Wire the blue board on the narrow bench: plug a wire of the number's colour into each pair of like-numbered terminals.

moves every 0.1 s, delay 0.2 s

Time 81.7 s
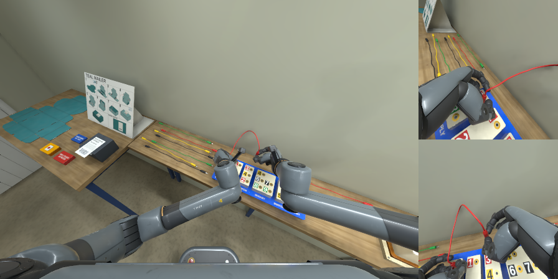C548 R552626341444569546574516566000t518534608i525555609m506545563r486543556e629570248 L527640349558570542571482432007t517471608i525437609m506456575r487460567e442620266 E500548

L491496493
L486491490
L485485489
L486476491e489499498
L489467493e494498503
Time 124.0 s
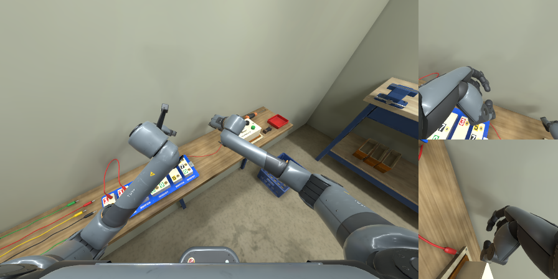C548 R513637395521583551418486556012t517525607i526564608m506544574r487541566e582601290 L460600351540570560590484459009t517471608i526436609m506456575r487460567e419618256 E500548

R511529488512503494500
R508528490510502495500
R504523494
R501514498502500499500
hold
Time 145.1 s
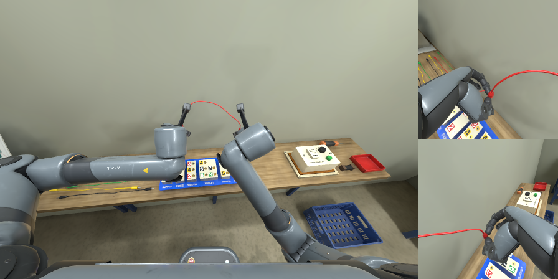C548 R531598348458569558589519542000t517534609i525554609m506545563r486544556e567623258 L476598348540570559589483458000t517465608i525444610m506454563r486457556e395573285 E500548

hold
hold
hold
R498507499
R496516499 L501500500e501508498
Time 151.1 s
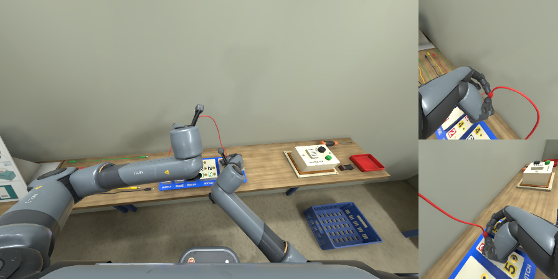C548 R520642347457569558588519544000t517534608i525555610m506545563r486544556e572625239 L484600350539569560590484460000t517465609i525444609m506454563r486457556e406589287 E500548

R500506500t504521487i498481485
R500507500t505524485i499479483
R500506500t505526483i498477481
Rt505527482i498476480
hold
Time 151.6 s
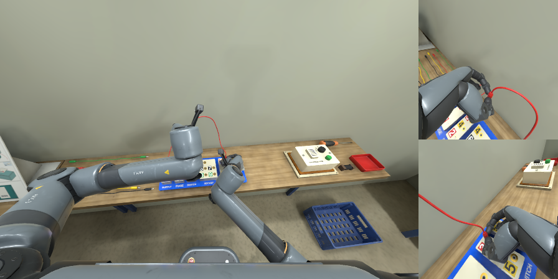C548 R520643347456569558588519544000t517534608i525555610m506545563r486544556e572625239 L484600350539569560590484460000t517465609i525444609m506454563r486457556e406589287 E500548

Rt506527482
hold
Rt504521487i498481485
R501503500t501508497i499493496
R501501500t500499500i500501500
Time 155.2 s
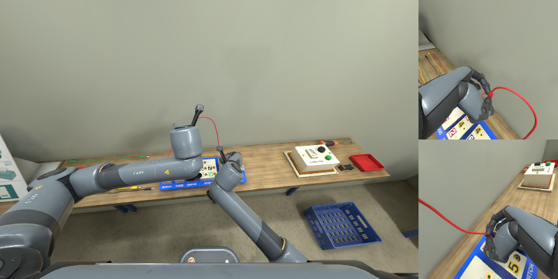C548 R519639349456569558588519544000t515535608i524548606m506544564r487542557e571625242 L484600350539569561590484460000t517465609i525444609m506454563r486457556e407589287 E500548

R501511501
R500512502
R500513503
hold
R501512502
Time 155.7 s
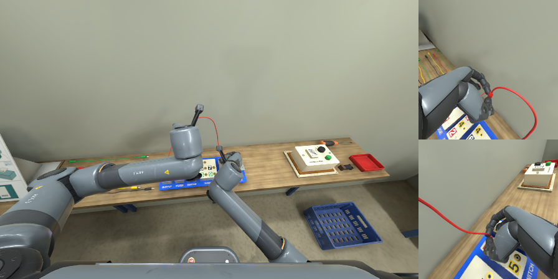C548 R519639349456569558588519544000t515535608i524548606m506545563r486543556e571625242 L484599350539569561590484460000t517465609i525444609m506454563r486457556e407589288 E500548

hold
hold
R500513502 Lt504487493i499513491
R500514502
R500514501
R500512500
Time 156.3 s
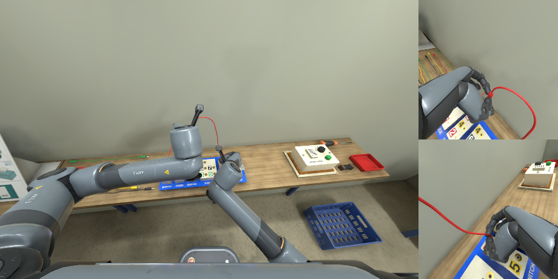C548 R518640349456569558588519544000t515536607i524547605m506545563r486543556e570625242 L484599350539569561590484460000t517465609i525444609m506454563r486457556e407589288 E500548

hold
hold
hold
R500505500t504511495i500496499m500500501r500500501
R500499500t503504498i501504502m500499505r500499505
R500499500t502496500i501513504m500499507r500498508
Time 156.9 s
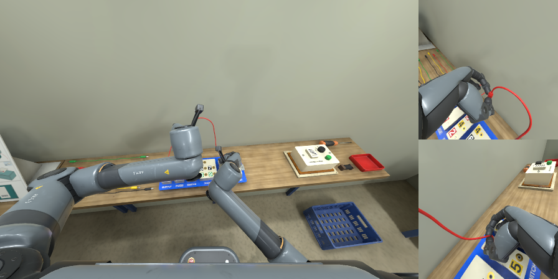C548 R518640349456569558588518544000t515536607i524546605m506545563r486543556e570625242 L484599350539569561590484460000t517465609i525444609m506454563r486457556e406589287 E500548

R501499500t501493500i501516503m500498509r500500507
R503498495t501492500i501514502m500499507r500499505
R506494491t500495500i500506501m500500505r500499503
R510490487t500499500r500499502
R512483485i500499500e510498489 L499500499
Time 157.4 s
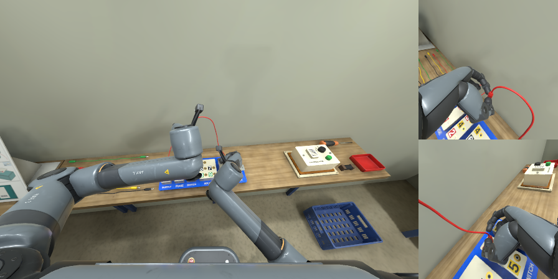C548 R519639347457570557588519544007t517530607i525563609m506543574r487541565e570625241 L484599350539569560590484460000t517465609i525444609m506454563r486457556e406589287 E500548

R510473486e507498495 L496500493e499507493
R507463490e500499502 L493500485e499516485
R506458492e495501507 L488506476499499499500e497524475
R505457493e494501512 L484515472499498499500e496528466
R507458499e492501519 L489530480t503485492i499514491e500532460
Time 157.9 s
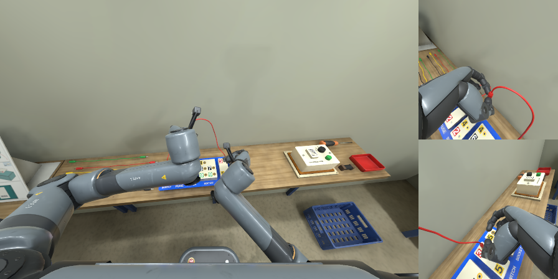C548 R524625341456569557588519544007t517530607i525563609m506544575r487540566e573625237 L482600346540569560590483460000t517465609i525444609m506454563r486457556e406592284 E500548

R510460507e491500526 L497545492500499500500t504483490i499516489e507534458
R513465518500500499500e491498532 L503553502e514533460
R515472526e495495535 L506553508t503486492i499514490e514525468
R513481529500500499500e503493534 L506548508e508513481
R511488526e505493528 L504543506t504483490i499516488e503505490
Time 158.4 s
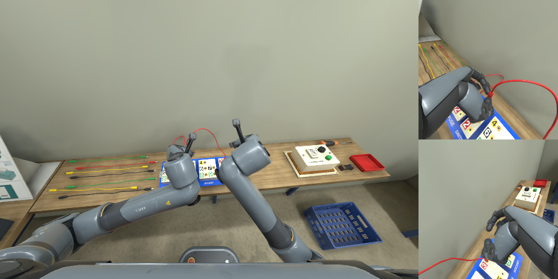C548 R529604345457570557588518544007t517530607i525563609m506544575r487540566e569625249 L479620340539570560591482462000t517465608i525444609m506454563r486457556e408609264 E500548

R508492520 L502532504t505480488i499518486e501502495
R505495513500500499500 L501522502t504477486i498520485
R503497506 L500511500t505475484i498522483
Lt505477486i499520485
R500500500 Lt506475484i498523482
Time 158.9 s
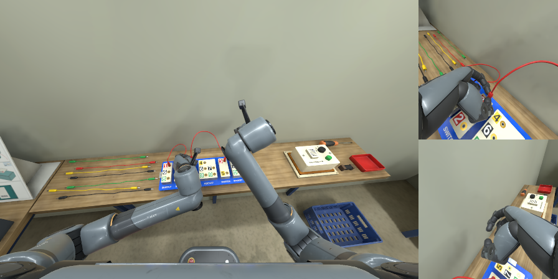C548 R534599356458571557588517545007t517530607i525563609m506544575r487540566e569622261 L481637343539569561591482462000t516465608i525444609m506454563r486457556e411613257 E500548

L500500500t507473482i498525480
hold
Li498525479
Lt508473481
L500500499
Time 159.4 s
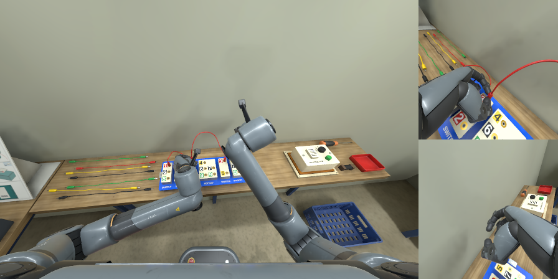C548 R534599356458571557588517544007t517530607i525563609m506544575r487540566e569622262 L481638343539569561591482462000t514464608i525444610m506454563r486457556e411613257 E500548

L499502498t508474482i498525479e501503495
L498503496t507478486i498522483m500500499r500500499e503505490
L498503496t507482489i499518487m500500498e503505489
L498503496t508482490m500500499e503504491
L499503498t508479488i498520485
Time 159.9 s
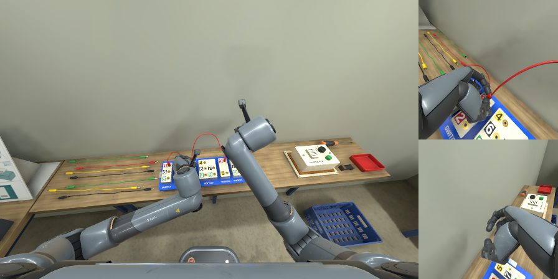C548 R534599356458571557588517544007t517530607i525563609m506544575r487540566e569622262 L480638342539569560591482462000t512463608i525445610m506454562r486457556e411614255 E500548

L500503499t508477486i498522483m500500501r500500501
L500503500t508475483i498524480
Lt509473481i498526478
L501502499
L501503499
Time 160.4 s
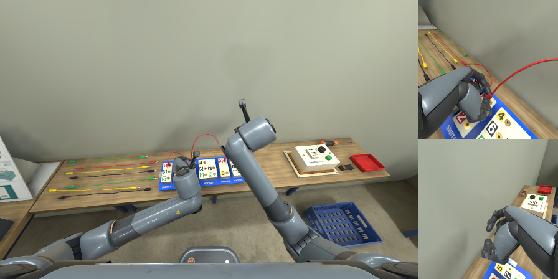C548 R534599356458571557588517544007t517530607i525563609m506544575r487540566e569622262 L480639341539569561591483462000t512463608i525445610m506454562r486457556e412615253 E500548

Lt512475484m500501501
L500503500i498521482
Lt516480489i499517486
L500502500t508488495i500507498
Lt508488494i500507497
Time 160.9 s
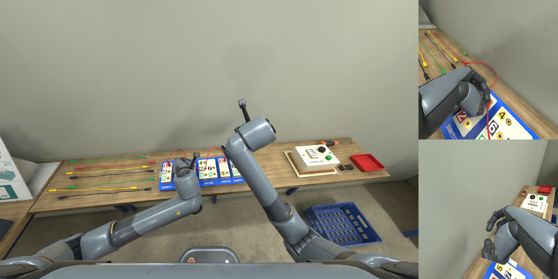C548 R534599356458571557588517544007t517530607i525563609m506544575r487540566e569622262 L480641341539570561591482462000t514445599i523464597m506455563r486457556e412615253 E500548

Lt508487492i499508494
Li499508492
hold
hold
hold
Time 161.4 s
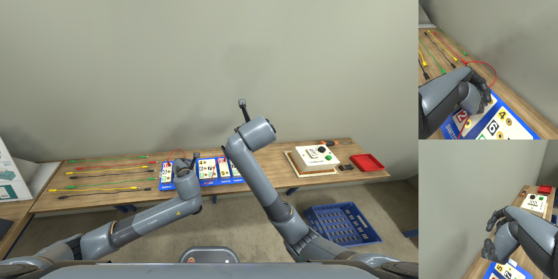C548 R534599356458571557588517544007t517530607i525563609m506544575r487540566e569622262 L480641341539569561591482462000t513444601i523465600m506455564r486457556e412615252 E500548

hold
hold
hold
hold
hold
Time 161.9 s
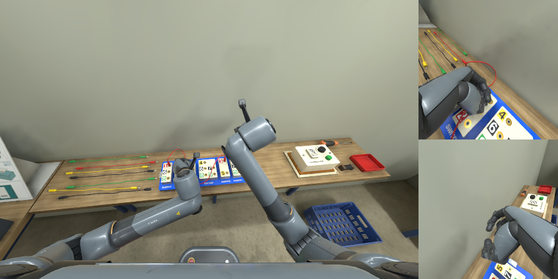C548 R534599356458571557588517544007t517530607i525563609m506544575r487540566e569622262 L480641341539569561591482462000t513443601i523465599m506455564r486457556e412615252 E500548

hold
hold
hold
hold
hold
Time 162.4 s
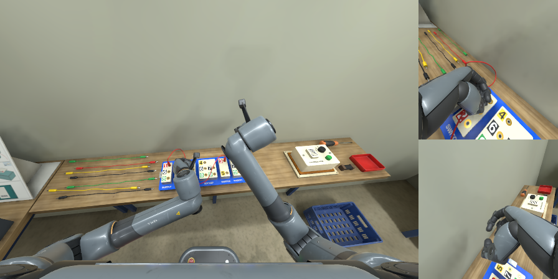C548 R534599356458571557588517544007t517530607i525563609m506544575r487540566e569622262 L480641341539569561591482462000t513443601i523465599m506455564r486457556e412615252 E500548

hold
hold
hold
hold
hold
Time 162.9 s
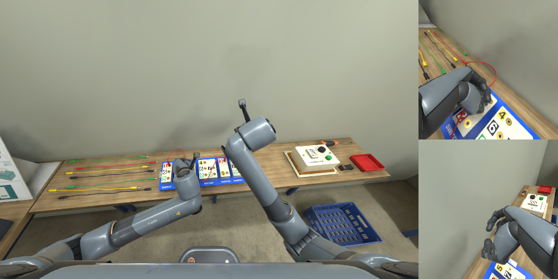C548 R534599356458571557588517544007t517530607i525563609m506544575r487540566e569622262 L480641341539569561591482462000t513443601i523465599m506455564r486457556e412615252 E500548

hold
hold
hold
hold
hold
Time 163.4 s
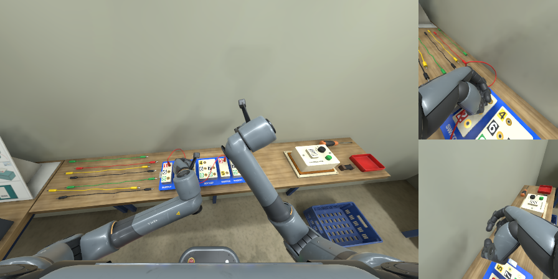C548 R534599356458571557588517544007t517530607i525563609m506544575r487540566e569622262 L480641341539569561591482462000t513443601i523465599m506455564r486457556e412615252 E500548

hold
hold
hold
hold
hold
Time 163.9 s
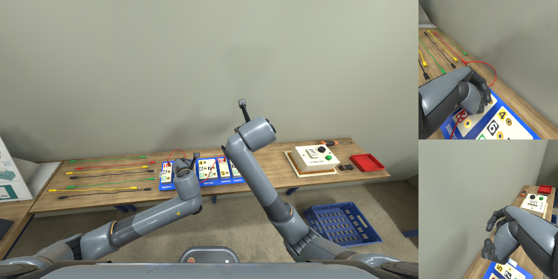C548 R534599356458571557588517544007t517530607i525563609m506544575r487540566e569622262 L480641341539569561591482462000t513443601i523465599m506455564r486457556e412615252 E500548

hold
L500492500
L500483500t505496496i500501499m500500502r500501502
L501472500t504513503i501485506m500501505r500503506
L500464500t502525506i502475509m500501509r500501506e502498510
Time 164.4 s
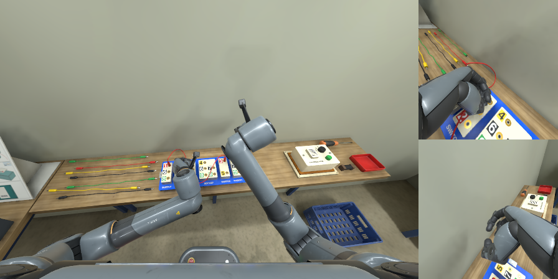C548 R534599356458571557588517544007t517530607i525563609m506544575r487540566e569622262 L480639341539569561591482462000t513443601i523465599m506455564r486457556e412615253 E500548

L500460500t500526507m500501506r500502507e503497514
L500462500i502479507m500500506r500501505e504498514
L501470500t504511502
L501478500
L500488500r500500501
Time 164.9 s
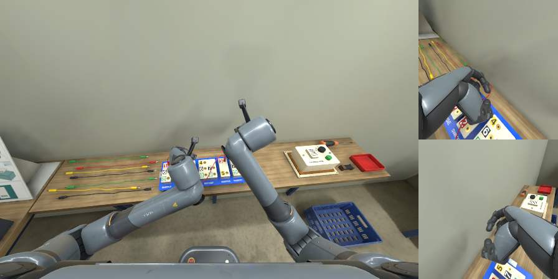C548 R534599356458571557588517544007t517530607i525563609m506544575r487540566e569622262 L480620341539569561591482462005t514469608i525438609m506457573r487460566e413614258 E500548

hold
hold
hold
L492497501
L483494501500501500500
L471490501e477490489
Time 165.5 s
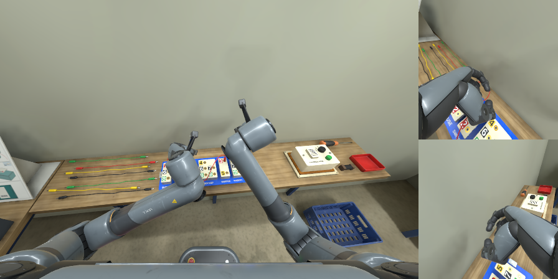C548 R534599356458571557588517544007t517530607i525563609m506544575r487540566e569622262 L480616341539569561591482462009t517472607i526436609m506456575r487460567e415614260 E500548

L462487502500502501500
L457484502501502501500
L456483502501502500500e470483476
L457483502e473481476
L460485502500501501500e485490475
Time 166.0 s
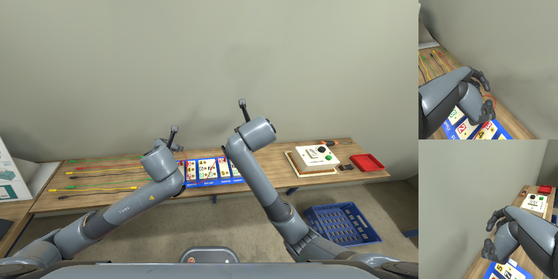C548 R534599356458571557588517545007t517530607i525563609m506544575r487540566e569622262 L464610342540569560590483460009t517472607i526436609m506456575r487460567e403609252 E500548

L468488502500501501500e502506476
L478492501e514516481
L489496501e513514490
L497499500501500501500
hold
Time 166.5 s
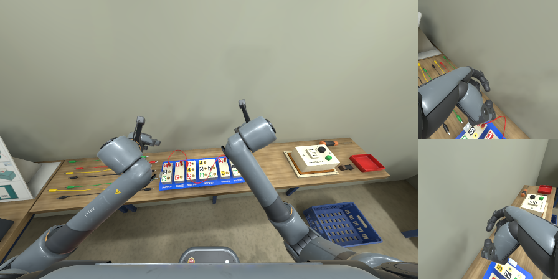C548 R534599356458571557588517544007t517530607i525563609m506544575r487540566e569622262 L445603342541569559589483457009t517472607i526436609m506456575r487460567e399608240 E500548

L500500500500500500500
hold
hold
R499500493 L502500497e518514495
R497500487 L504500494e537527490
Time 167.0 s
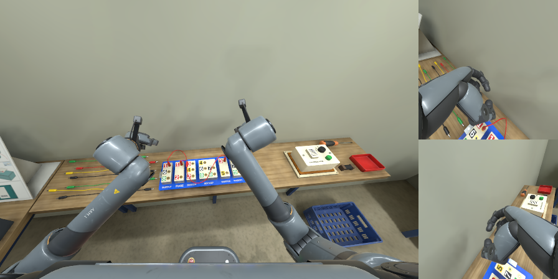C548 R534599356458571557588517544007t517530607i525563609m506544575r487540566e569622262 L444603342541569559589484457009t517472607i526436609m506456575r487460567e400609239 E500548

R497500484 L505500493e546529488
R497499485 L504500493e545524489
R498500491 Le529514493
L500501499
hold
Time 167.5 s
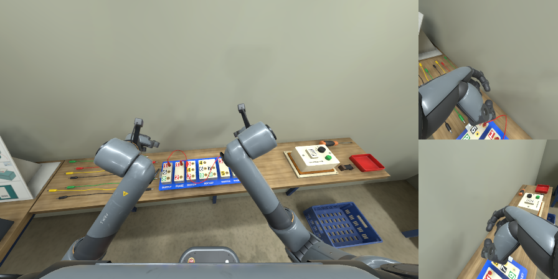C548 R533599350458570557588517544007t517530607i525563609m506544575r487540566e569623258 L446603340541569559589484457009t517472607i526436609m506456575r487460567e417620235 E500548

hold
B500500501
B500500511
B500500527
R498500500 L498500499 B500500540
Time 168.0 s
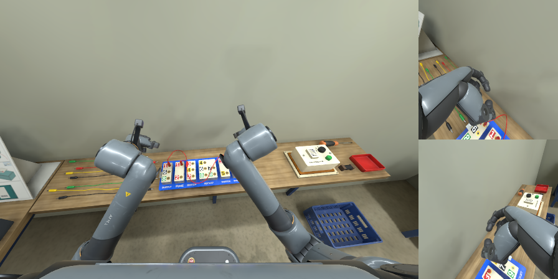C548 R532599349458571557588517544007t517530607i525563609m506544575r487540566e570623258 L446603339541569559589484457009t517472607i526436609m506456575r487460567e420621234 E500548

B500500538
B500500522
hold
R504500500 L504499501
hold
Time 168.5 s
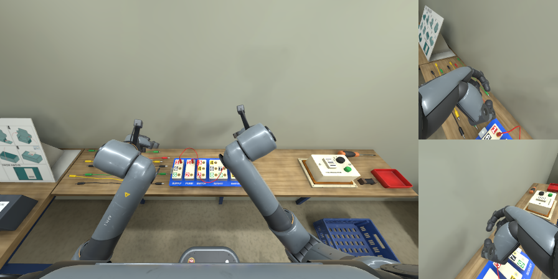C548 R532599349458571557588516544007t517530607i525563609m506544575r487540566e570623258 L446603339541569559589484457009t517472607i526436609m506456575r487460567e421621234 E500548

hold
hold
hold
hold
hold
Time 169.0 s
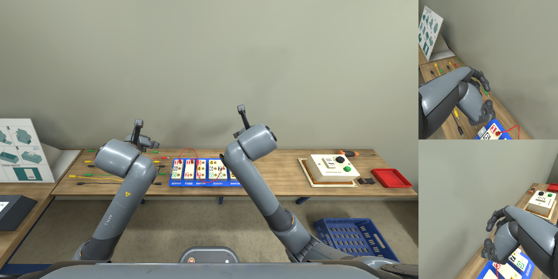C548 R532599349458571557588517544007t517530607i525563609m506544575r487540566e570623258 L446603339541569559589484457009t517472607i526436609m506456575r487460567e420621234 E500548

R503503494500501500500t500496500i500504500
R505508487500502500500
R508515479501504500500
R511521475502505500500
R510530478501504500500
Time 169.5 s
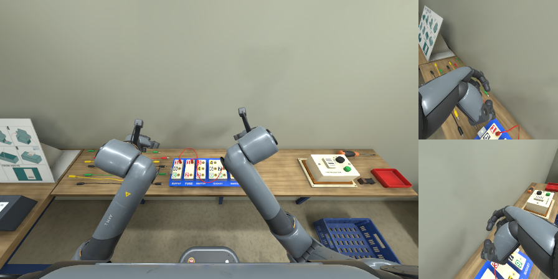C548 R534601347459571557589517543011t517527607i526566609m506544575r487540566e570623254 L446603339541569559589484457009t517472607i526436609m506456575r487460567e420621234 E500548

R507536484500503500500e516498461
R503541493500502500500e514496469
R500542500e510496477
R499541503e507497483
R498537503e505498489
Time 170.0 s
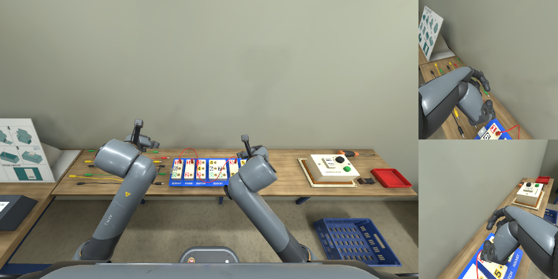C548 R538617338463570561591516537013t517526607i526567609m506544575r487540566e578624235 L446603340541569559589484457009t517472607i526436609m506456575r487460567e420621234 E500548

R498529502
R499521501
R500511501
hold
hold
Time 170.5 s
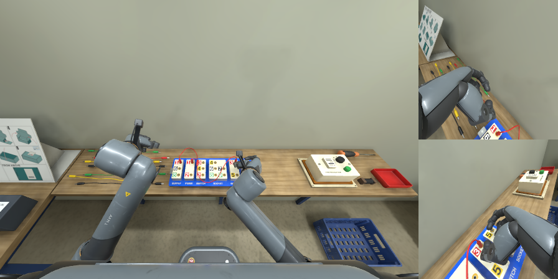C548 R537635339463570561591516537013t517526607i526567609m506544575r487540566e580622229 L446603339541569559589484457009t517472607i526436609m506456575r487460567e420621234 E500548

hold
hold
R497505503
R494511507
R491512513
R489509517
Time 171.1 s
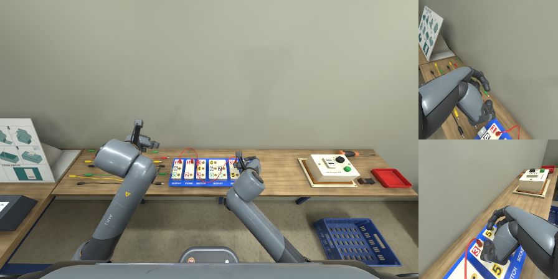C548 R537636340463570561591516537013t517526607i526567609m506544575r487540566e580623229 L446603340541569559589484457009t517472607i526436609m506456575r487460567e420621234 E500548

R489506517
R492503514e495502516
R496501508
R499500503
hold
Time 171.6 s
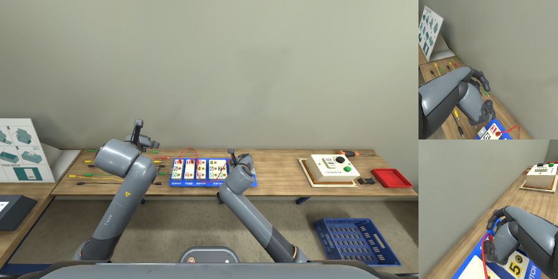C548 R532641347463570561591516537013t517526607i526567609m506544575r487540566e575624236 L446603339541569559589484457009t517472607i526436609m506456575r487460567e420621234 E500548

hold
Rt500502500i500497500
Rt500505500i499495500
hold
Ri499495500
Ri499495500
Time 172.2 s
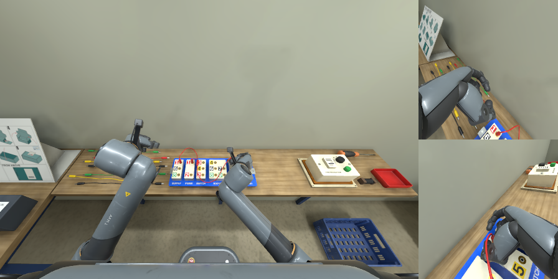C548 R531641348463570561591516537009t517528607i526564609m506544575r487540566e575624237 L446603339541569559589484457009t517472607i526436609m506456575r487460567e420621234 E500548

Rt500501500i499495500
Rt500502500i500495500
Rt500503500i500495500
Rt500504500i500495500
Rt500504500i500495500
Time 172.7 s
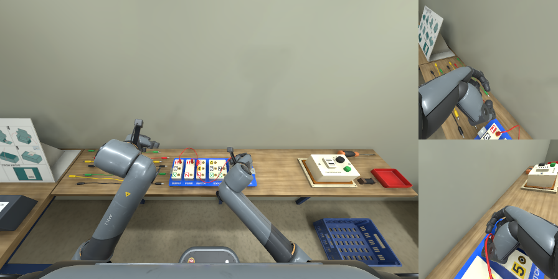C548 R531641348463570561591516537002t517532607i525557609m506544575r487540566e575624237 L446603339541569559589484457009t517472607i526436609m506456575r487460567e420621234 E500548

Rt500504500
Rt500499500i500499500
Rt500501499i500499499m500500499r500500499
Rm500500497r500500498
Rt500502499i500498499r500500497
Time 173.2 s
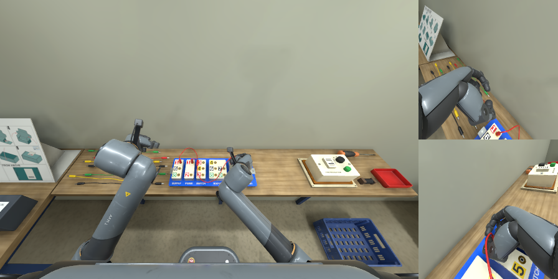C548 R531641348463570561591516537000t517536608i524551609m506544575r487540566e575624237 L446603339541569559589484457009t517472607i526436609m506456575r487460567e420621234 E500548

Rm500500497
Rm500500498r500501498
Rt500502500m500500498
hold
Ri500499499
Rt500502499
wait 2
R500492500r500500499
R500482500
R501474500501501500500i500499500
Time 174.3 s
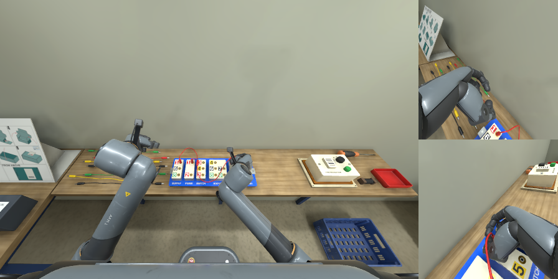C548 R531641348463570561591516537000t517537607i524549608m506544570r487541563e575624237 L446603339541569559589484457009t517472607i526436609m506456575r487460567e420621234 E500548

R501471499502503500500e496501507
R503469497505508501500e493501506
R506470496508514502500e488502503
R509473494510519502500e484502502
R510474494512522502500e487502507
